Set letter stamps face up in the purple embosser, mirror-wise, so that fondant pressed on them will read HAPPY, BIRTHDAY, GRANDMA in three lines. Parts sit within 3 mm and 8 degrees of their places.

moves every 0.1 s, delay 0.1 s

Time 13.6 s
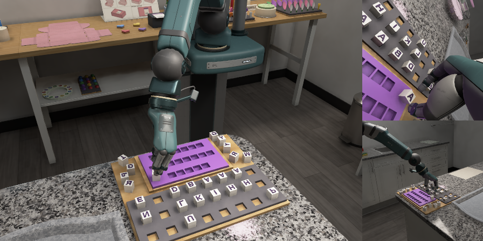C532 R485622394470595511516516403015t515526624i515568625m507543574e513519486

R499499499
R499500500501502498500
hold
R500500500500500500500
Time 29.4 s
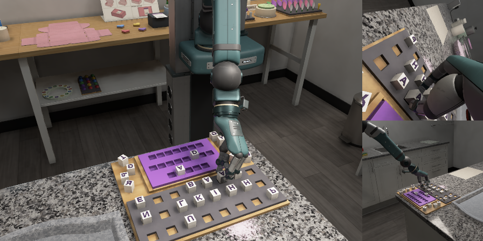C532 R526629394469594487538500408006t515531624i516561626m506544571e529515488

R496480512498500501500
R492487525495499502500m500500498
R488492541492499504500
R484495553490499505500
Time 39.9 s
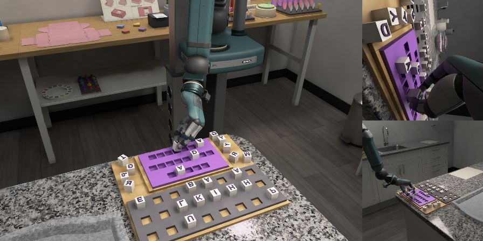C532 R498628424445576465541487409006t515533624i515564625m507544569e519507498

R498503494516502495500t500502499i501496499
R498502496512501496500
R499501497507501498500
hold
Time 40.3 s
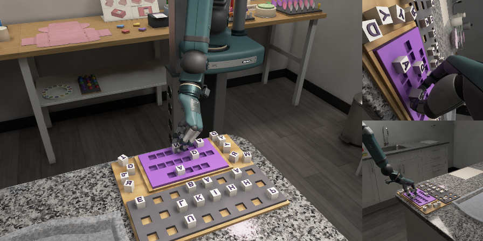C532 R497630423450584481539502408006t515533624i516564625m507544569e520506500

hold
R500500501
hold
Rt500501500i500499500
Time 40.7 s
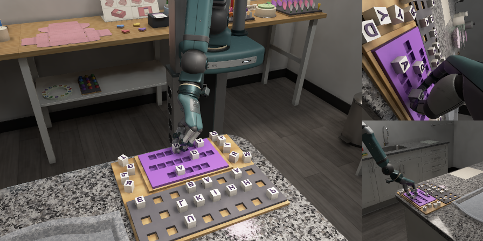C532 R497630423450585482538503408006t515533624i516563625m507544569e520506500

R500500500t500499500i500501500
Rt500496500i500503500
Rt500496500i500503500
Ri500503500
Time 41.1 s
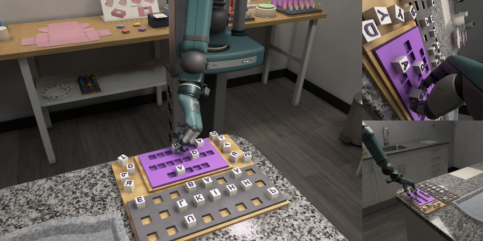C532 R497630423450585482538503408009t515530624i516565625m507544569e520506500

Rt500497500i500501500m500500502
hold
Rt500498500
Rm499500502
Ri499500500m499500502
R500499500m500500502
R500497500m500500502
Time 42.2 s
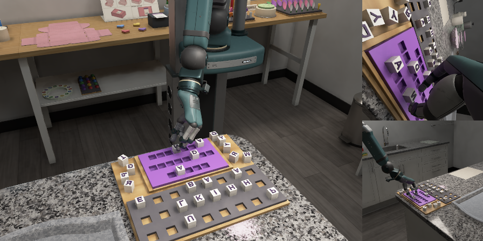C532 R497626422450585483538503408014t515527624i515568625m506544574e520504502

R467491475510505497500
R457492468513507496500
R451496465515507496500
R451501466514506496500
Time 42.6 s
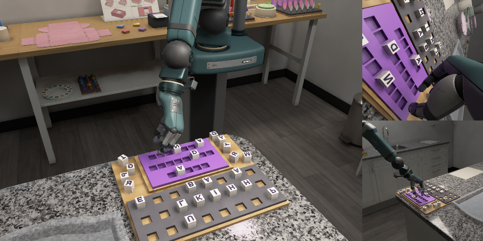C532 R483623412454589500531516406014t515527624i515568625m506544574e516507499

R460505472511505496500
R471506480508504497500
R484503490504502498500
hold
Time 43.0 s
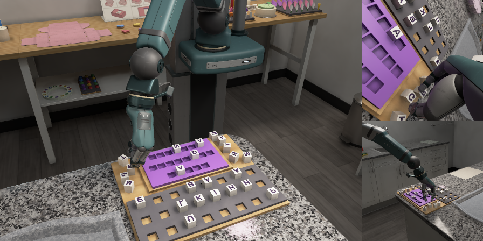C532 R469625403459590517526529408014t515527624i515568625m506544574e507518488

R499499500
hold
R500502500
R500509500500500500500
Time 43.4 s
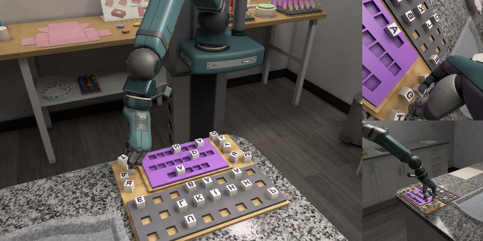C532 R468625402459590517526529408014t515527624i515568625m506544574e507520488

R500516500
R500517500
R500513499t500504500i500495500
R500507500
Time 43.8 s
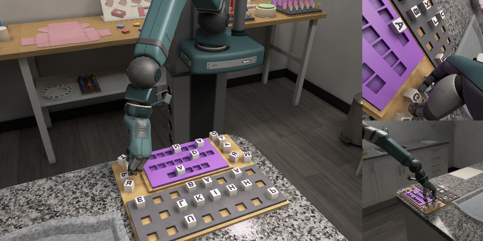C532 R468630402459590517526529408014t515527624i515568625m506544574e506522486

Ri500495500
Rt500503500i500494500
Rt500499500i500499499
Rt501503499i501496498m500500499
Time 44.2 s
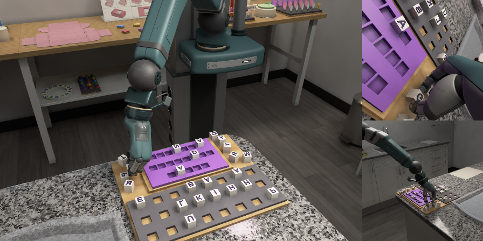C532 R468632402459590517526529408008t515530624i515562626m506544574e506523485

R500499500i501497499m500500497
R500494500t501505499
R500488500i500497500m500500497
R500481500t500503500i500496499m500500497
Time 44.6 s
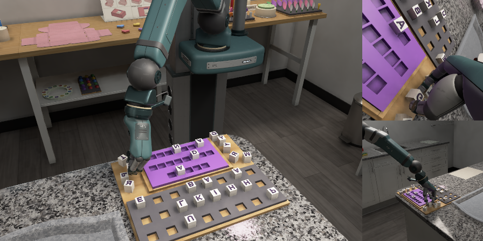C532 R468630402459590517526529408007t515530624i516562626m506544571e506523485

R500478500
R500483500501506497500
R500492501502513493500
R500497502503520489500
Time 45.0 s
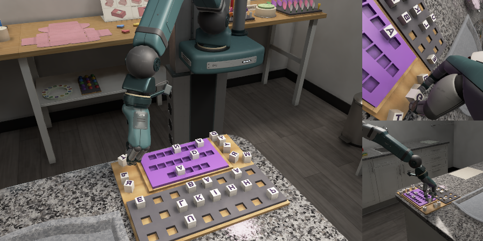C532 R468623403462591519522529407008t515530624i515562625m506544569e507519488

R500498502503525488500
R500498503503529487500
R500498504504532486500
R500498504505533487500
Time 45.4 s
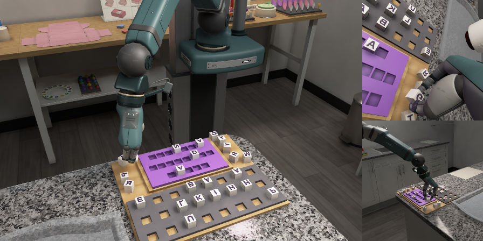C532 R469622404488594532493531405008t515530624i515562625m506544569e505522487

R500499504505534487500
R500499505505534489500
R500499506506534490500
R501500507506534490500
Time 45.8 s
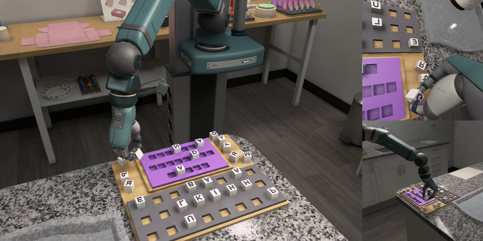C532 R471622406522591536457542420008t515530624i515562625m506544569e502524485

R501500506507534492500
R502500507507534493500
R502500507508534494500
R503501507508534494500
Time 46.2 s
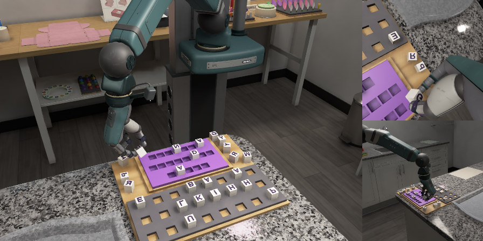C532 R472621408548583527431555453008t515530624i515562625m506544569e501526484

R503502507509534496500
R503501507509534497500
R504501508510533498500
R505501508510533499500
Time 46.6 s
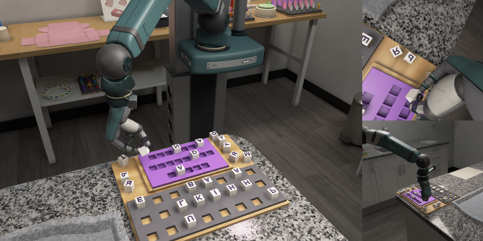C532 R474622411562578510422563496008t515530624i515562625m506544569e500528484

R506502507511532500500
R506501507511532501500
R506501507512531502500
R506501507512531503500
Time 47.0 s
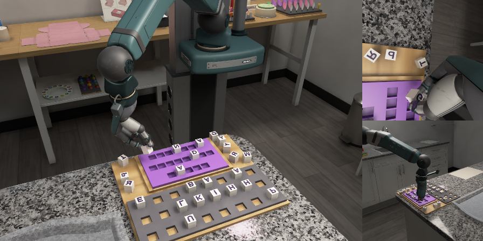C532 R476622413563577493431560540008t515530624i515562625m506544569e500529483

R507502506513530504500
R507502505512528505500
R507502504512525505500
R505501504510520505500
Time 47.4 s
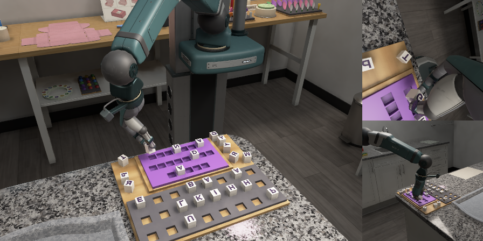C532 R478623415553583482452547574008t515530624i515562625m506544569e501530481

R504501503508515504500
R502500502505509502500
hold
R500500500
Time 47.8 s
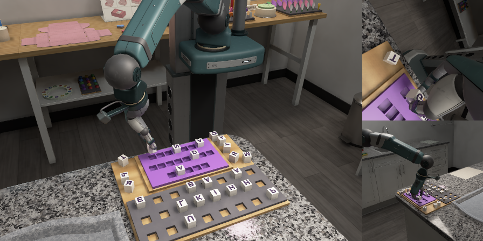C532 R480623416546587481465538586008t515530624i515562625m506544569e502533479

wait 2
R500499500
R502498500
R511496498500498500500
R522494496501495500500
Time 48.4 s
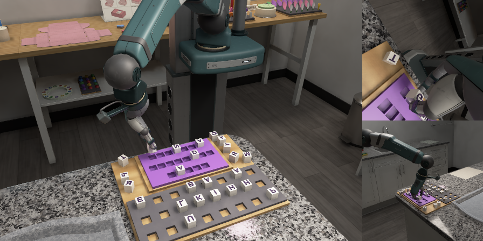C532 R480623416546587481465538586008t515530624i515562625m506544569e502533479

R537492494502492499500
R547492493504490499500
R552495492504489498500t500504499i500497500
R553499492504488498500
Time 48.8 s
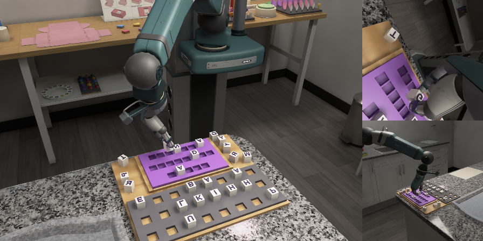C532 R493620414548587488457536583008t515530624i515562625m506544569e509531478

R552504492504488498500t501505499
R550507492504489499500t501505499i501495499
R541509494503491499500
R529509496502493499500
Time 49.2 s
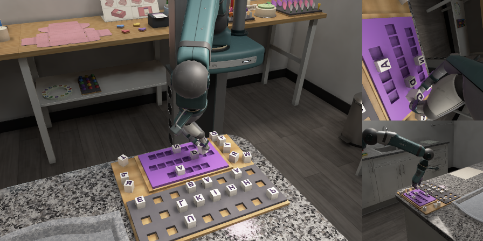C532 R515621411551586501444532577007t515531624i515562626m506544569e520534473

R514511498501496499500
R503514499
R498512500
R498508501t500503499i500496499
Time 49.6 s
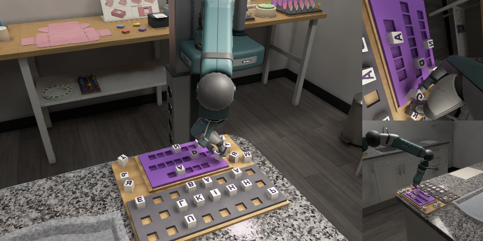C532 R524626410551586506439531573007t515531624i516562626m506544569e524538471

Rt500501500i500499500
R500501500t500499500i500501500
Rt501497500i500504500
Rt501495500i500505500
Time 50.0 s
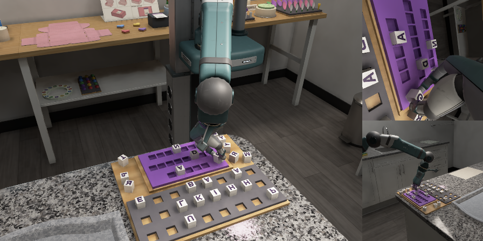C532 R523628410551586506440531573008t515530624i515563626m506544569e524538470

Rt500493500i499508499m500500502
Rt500496500i500505499m500499503
Rt500499500m500499504
Rm500500502
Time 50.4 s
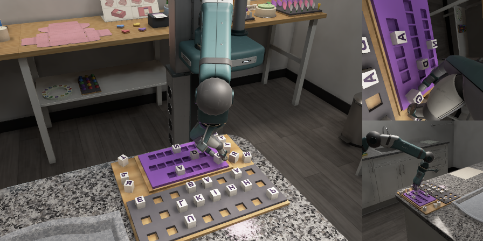C532 R523628410551586506440531573017t515524624i515569625m506544570e524539470

Rm500500502
Ri500499500m500501502
R500499500
hold
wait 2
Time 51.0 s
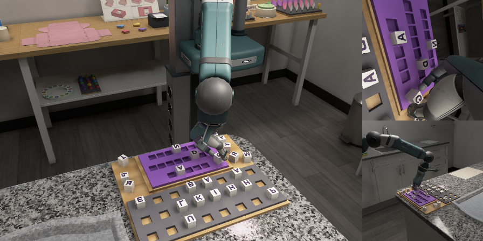C532 R523628410551586506440531573017t515525624i516569625m506544574e524538471

R500489500t500503500i500498500
R500480500500499500500t500504499i500497499m500500498
R500483500497495497500t500502500i500498500m500499500
R499493500494490495500t500499500i499500500m500500501
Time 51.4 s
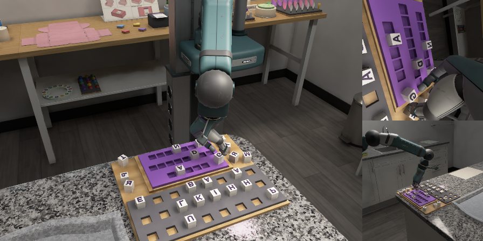C532 R523623410551586506439531573013t515527624i516567625m506544573e524537471

R499497500491484492500
R499497500490479491500
R499497500488476490500
R499498499487473491500
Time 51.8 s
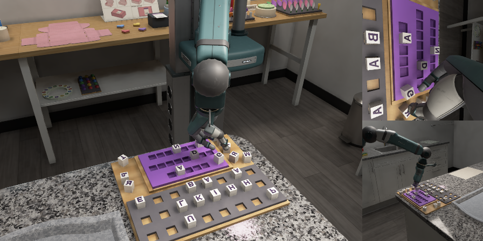C532 R523621410559580509428547552015t515526624i515568625m507544574e523531475

R499498498486472492500
R499497498486471493500
R500497498486471495500
R501498499486470496500
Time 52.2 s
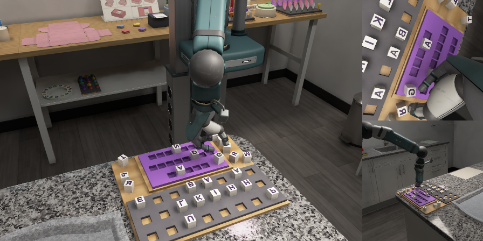C532 R523620410562576519422561510015t515526624i515568625m507544574e523524480

R501498499487470497500
R501498499487469499500
R502498498487469500500
R503498499487468501500
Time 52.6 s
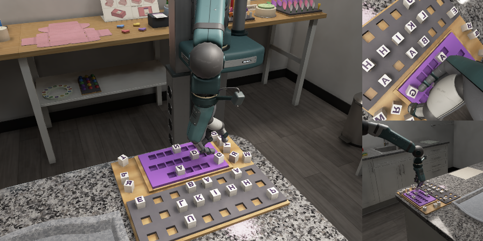C532 R523620410554579530429562466015t515526624i515568625m507544574e523519484

R503499499488468503500
R503499499488468504500
R503499500488468505500
R503499500488468507500
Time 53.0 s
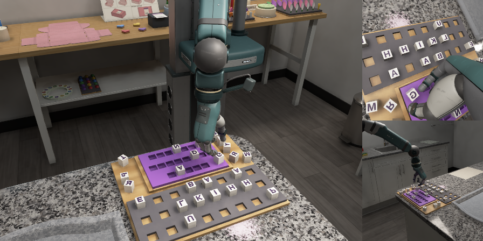C532 R524619409535587536451550428015t515526624i515568625m507544574e524514488

R504499501488468508500
R504500501488469509500
R505501501488469510500
R505502502488469512500
